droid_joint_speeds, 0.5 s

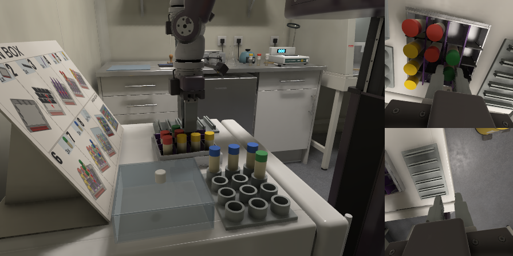R joints 3 36 33 89 0 22 -3, 450 -211 202, 0 0 -100, 1 -100 0, 22. L joints -22 66 29 63 -2 23 27, 471 28 71, 0 1 -100, 6 -100 -1, 21. Torso joints 878. Base. Camera 577 602 276, -18 -92 -34, -98 20 0

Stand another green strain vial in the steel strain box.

[0.00, 0.00, 0.00, 0.00, 0.00, 0.00, 0.00, 0.76, 0.00, 0.00, 0.00, 0.00, -0.02, 0.00, 0.02, 0.67, 0.000, 0.000, 0.000, 0.000]
